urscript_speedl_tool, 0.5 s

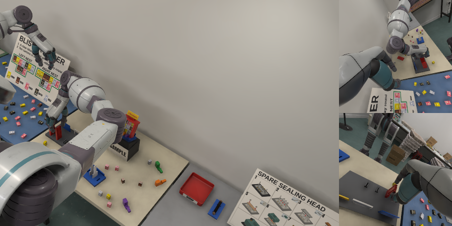R -376 1174 1124, -1 100 -2, -57 -2 -82, 22, tips 22 29 153, 22 88 154, 9 54 93. L -474 946 1324, 0 100 0, -96 0 29, 16, tips 22 -32 153, 23 -84 154, 9 -54 93. Base. Camera 1274, 11 66 75, 99 -17 0

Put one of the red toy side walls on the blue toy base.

speedl(in_tool([-0.001, 0.001, 0.012, 0.00, 0.00, 0.00]), a=5) # right
rq_move(228) # right
set_thumb([0.000, 0.010, 0.000]) # right
set_index([0.003, -0.009, 0.000]) # right
set_middle([0.000, 0.000, 0.000]) # right
speedl(in_tool([0.000, 0.000, 0.000, 0.00, 0.00, 0.00]), a=5) # left
rq_move(219) # left
set_thumb([0.000, 0.000, 0.000]) # left
set_index([0.000, 0.000, 0.000]) # left
set_middle([0.000, 0.000, 0.000]) # left
set_base([0.000, 0.000, 0.000])
